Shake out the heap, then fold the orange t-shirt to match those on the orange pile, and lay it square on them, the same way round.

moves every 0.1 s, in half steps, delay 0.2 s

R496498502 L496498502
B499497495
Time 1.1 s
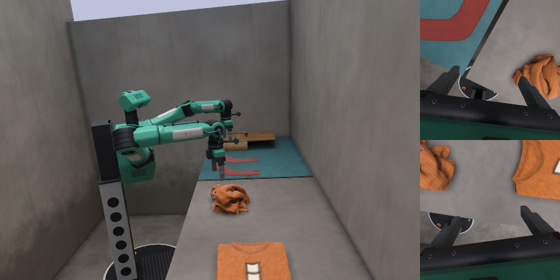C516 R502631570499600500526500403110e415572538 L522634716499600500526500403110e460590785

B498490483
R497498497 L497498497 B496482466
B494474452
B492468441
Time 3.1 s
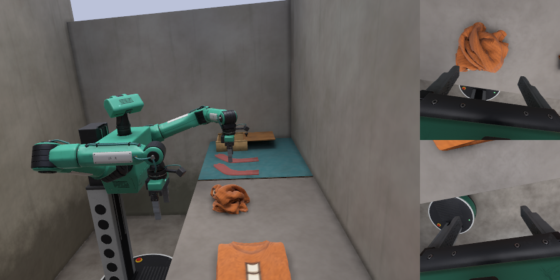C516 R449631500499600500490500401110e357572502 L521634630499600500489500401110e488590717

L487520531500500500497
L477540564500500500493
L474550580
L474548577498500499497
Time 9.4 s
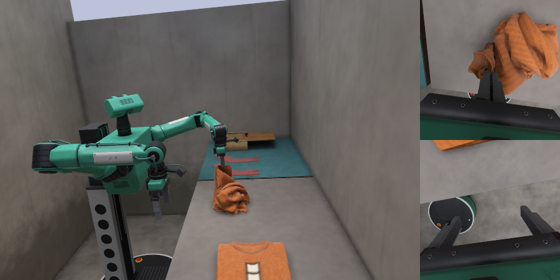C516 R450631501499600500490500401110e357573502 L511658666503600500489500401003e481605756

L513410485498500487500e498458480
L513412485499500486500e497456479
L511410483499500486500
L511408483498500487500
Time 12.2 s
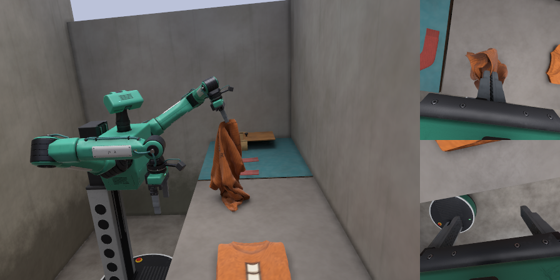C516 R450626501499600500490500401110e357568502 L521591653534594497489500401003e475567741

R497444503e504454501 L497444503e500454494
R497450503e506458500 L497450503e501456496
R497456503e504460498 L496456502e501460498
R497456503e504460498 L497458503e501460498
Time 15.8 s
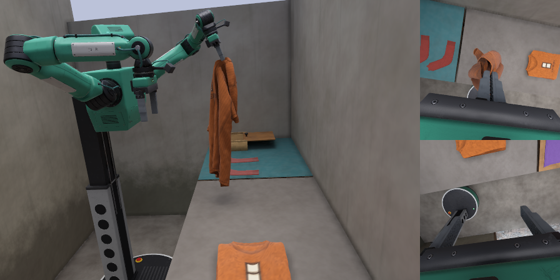C516 R450544500499600500490500401110e357486502 L521509653534594497489500401003e475485741

R497496503 L497496503
hold
hold
hold
hold
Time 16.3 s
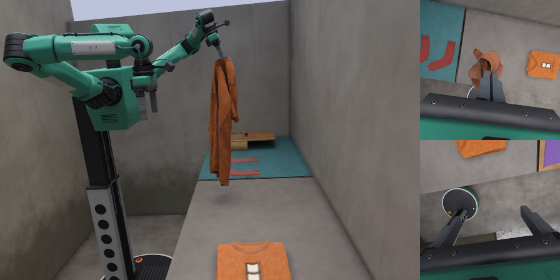C516 R450544501499600500490500401110e357485502 L521508653534594497489500401003e475484741

hold
R497496503
hold
hold
hold
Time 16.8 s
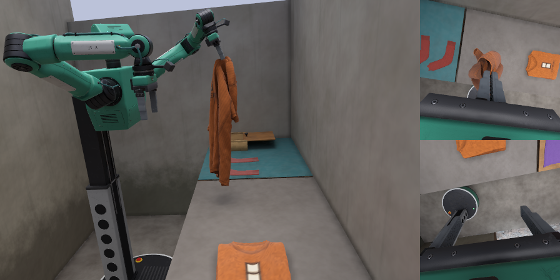C516 R450544501499600500490500401110e357485502 L521508653534594497489500401003e475484741

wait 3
R508510533505494488497 L499496507494488500500
R521522562509488477494 L501496511489476501500
R524526573513484472500 L500498513489472501500
R524524573513484472500 L499498510490474499500
R523524572512484471500 L501496511490474499500
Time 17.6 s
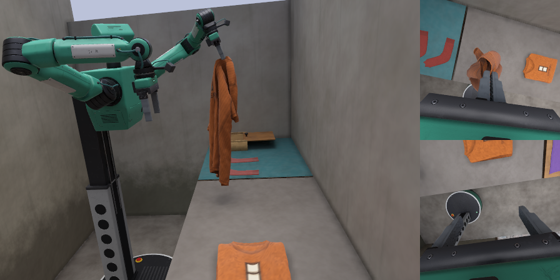C516 R452546507507600504494504400104e355489501 L522508654534594496498496400003e475484742

R523524572512486471495e489532491 L501496511489472501500
R523524575513486472500e494526492 L501498511489472501500
R523522575513484472497 L502498513489472501500
R524522573513484472500 L502498513489472501500
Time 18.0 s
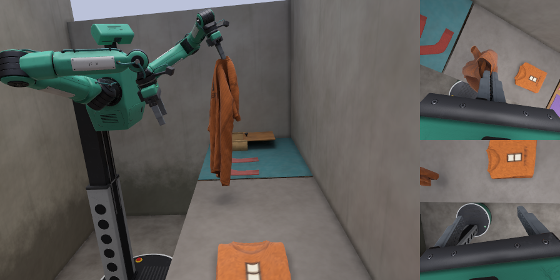C516 R458552522528595515508513401099e351497498 L522508656535594496519489402003e475484743

R523524572512484471497 L501496511489472501500
R522524573512484471500 L502496510489474501500
R522522573513484472497 L501498511489474501500
R520522572513486472500 L501498511489472501500
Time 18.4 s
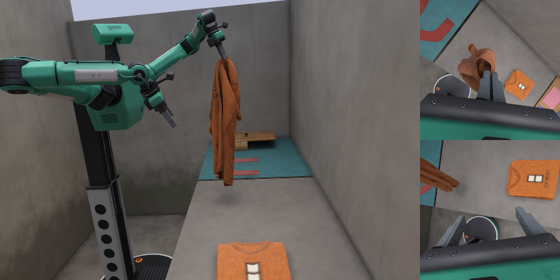C516 R464558538544585528523519405093e350503496 L523508658535594496539482410003e474484744

R522522573512486471497 L501498511487472500500
R522522573512484471500 L501498511488472498500e496494505
R519522574513484472497 L501498511490472499500e495494503
R520522572513484472500 L501496511489474501500e497498503
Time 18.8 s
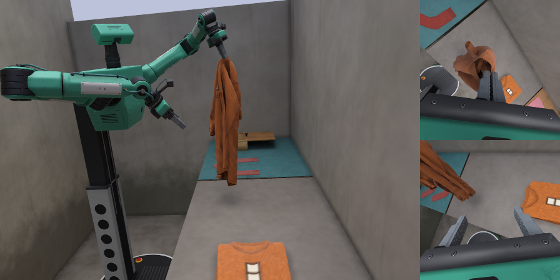C516 R469563553557571541538522410087e353509494 L524508659535593495557474422003e474485746

R520522572512484471497 L501496511489474501500
R519522574511486472500 L501496511489472501500
R517522572512486473500 L501498511489472501500
R517522572513484472500 L502498513489472501500
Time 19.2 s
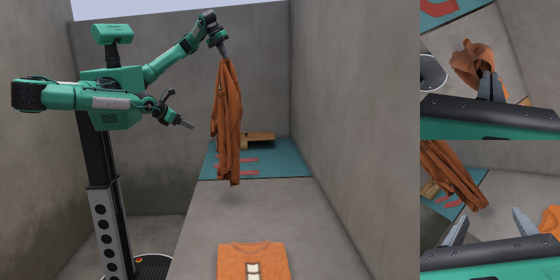C516 R474568569565553555554520418081e362519490 L525508661536593495571469437003e473484747

R516520574512484471495 L501496511489474501500
R516520574512486471500 L501496511489474501500
R514520573512486473497 L501498511487472500500
R514522573512486473500 L501498511487472500500
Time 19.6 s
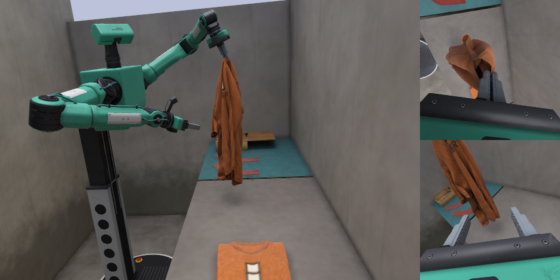C516 R479573584567533567566515427076e373535488 L526508663536593496583466456003e472484748

R516522574512484471497 L501496511490472499500
R516520574512484471500 L501496511490472499500
R513518568511486475500 L501498511489476501500
R505512544507492485500e544534516 L499498510493486502500
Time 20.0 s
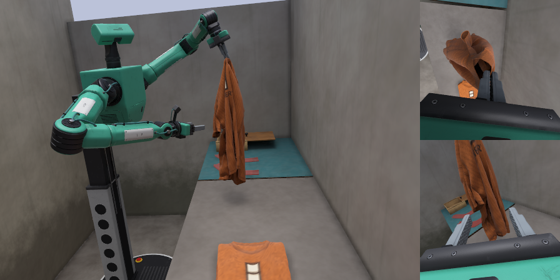C516 R483578599563512576576506436070e386553491 L527508664537593496590463478003e472484750

R499502517 L498496506497494500500
R495498503 L493496502
hold
hold
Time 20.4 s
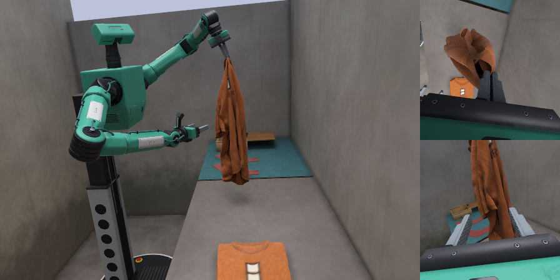C516 R486581609559500581581500441070e395561494 L528508666537593496592463491003e472484750

R499498502
hold
hold
hold
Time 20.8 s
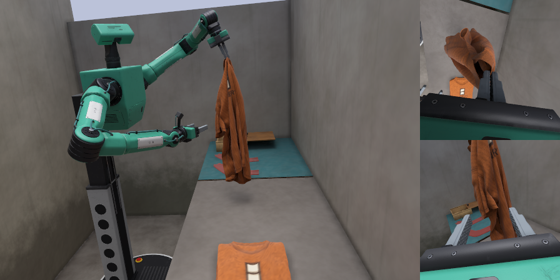C516 R485581608559500581581500441070e395561494 L528508666537593496592463491003e471484750

hold
hold
hold
hold
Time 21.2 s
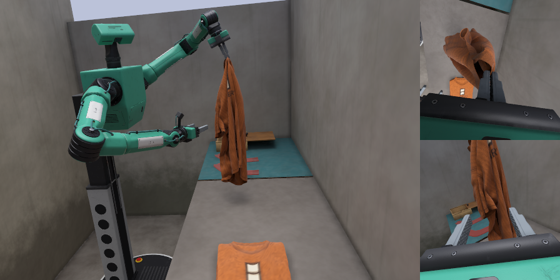C516 R485581608559500581581500441070e395561494 L528508666537593496592463491003e471484750

hold
hold
hold
hold
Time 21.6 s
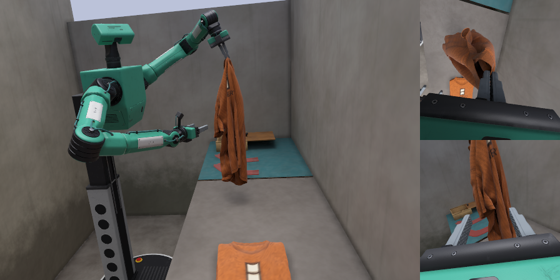C516 R485581608559500581581500441070e395561494 L528508666537593496592463491003e471484750

hold
hold
hold
hold
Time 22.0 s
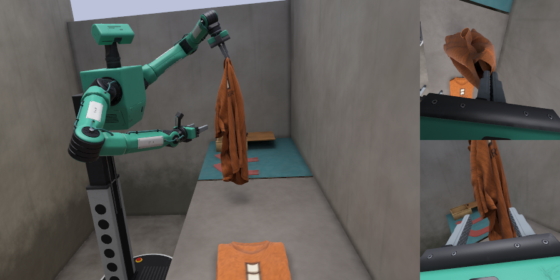C516 R485581608559500581581500441070e395561494 L528508666537593496592463491003e471484750

hold
hold
hold
hold
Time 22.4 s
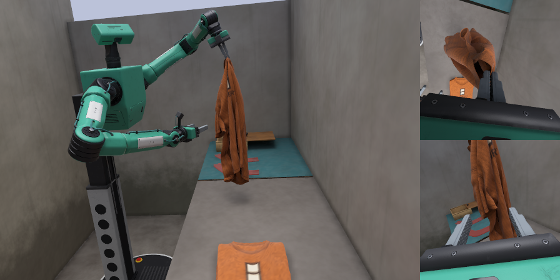C516 R485581608559500581581500441070e395561494 L528508666537593496592463491003e471484750

hold
hold
hold
hold
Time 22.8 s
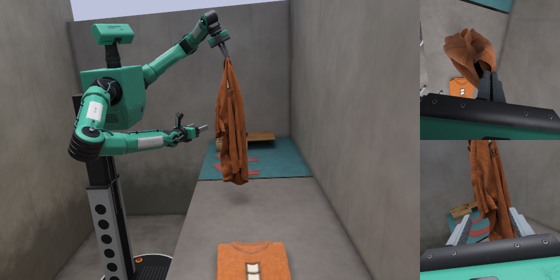C516 R485581608559500581581500441070e395561494 L528508666537593496592463491003e471484750

hold
hold
hold
hold
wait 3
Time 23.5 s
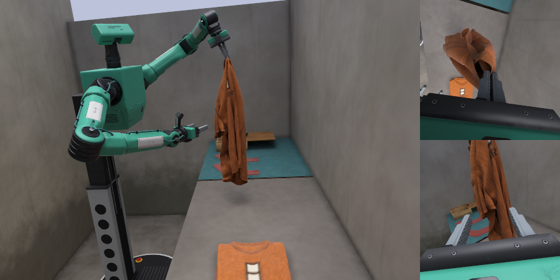C516 R485581608559500581581500441070e395561494 L528508666537593496592463491003e471484750

hold
hold
hold
hold
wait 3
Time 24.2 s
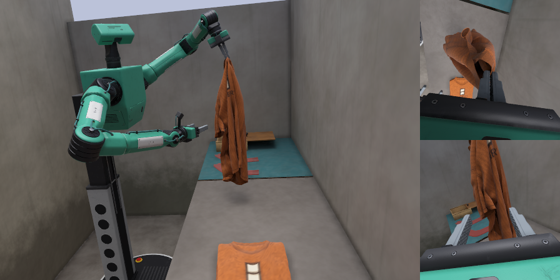C516 R485581608559500581581500441070e395561494 L528508666537593496592463491003e471484750

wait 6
R499492507 L497498503496488499500
R499486510 L497498503490478499500
R501484511 L496496502489474501500e497494497
R502486513500500500497 L496496502489474501500
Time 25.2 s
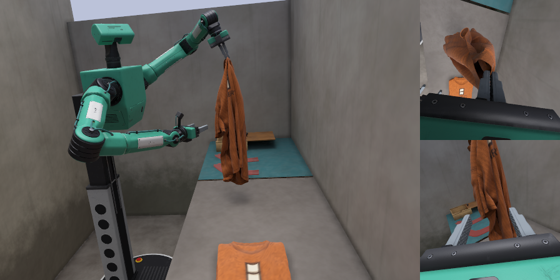C516 R485580609559500581581500441070e395561494 L528508666537593496593463494003e471484750

R502484513 L496498502489474501500
R501484511 L497498503489474501500
R501484511 L497498503489472501500
R501486511 L496498502489472501500
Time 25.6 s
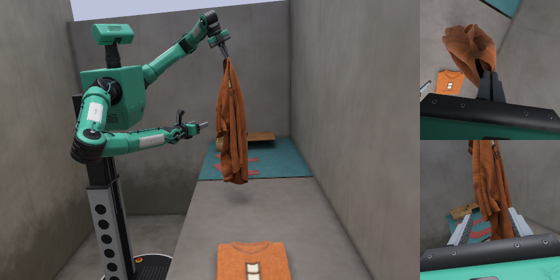C516 R486578611559500581581500441067e396563495 L528508665537593496592464515003e471483750

R501484511 L496498502489474501500
R501484511500500500497 L497496503489474501500
R501486511 L497496503489474501500
R502486510 L496498502487474500500
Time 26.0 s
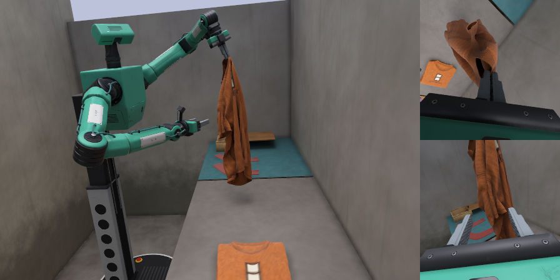C516 R487575612559500581581500441067e396566496 L528508665537593496587467537003e471483750

R501484511 L496498502488474498500
R502484513 L497496503489474501500
R502484513 L496496502489474501500
R501484511 L496498502489474501500
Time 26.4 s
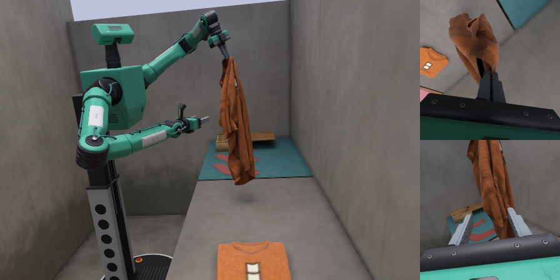C516 R488572614559500581581500441064e397570498 L528508665538593496578471556003e470482750

R501486511 L497498503489474501500e498494496
R501486511500500500497 L497498503489474501500
R501484511 L496498502490474499500
R501484511 L496498502490474499500
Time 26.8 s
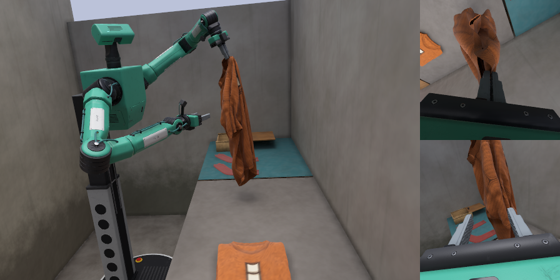C516 R489569616559500581581500441064e398575500 L528508665537593496565477572003e470482750

R501484511 L497496503489474501500
R501484511 L497496503489472501500
R502484510 L497498503489472501500
R502486510 L496498502490476499500
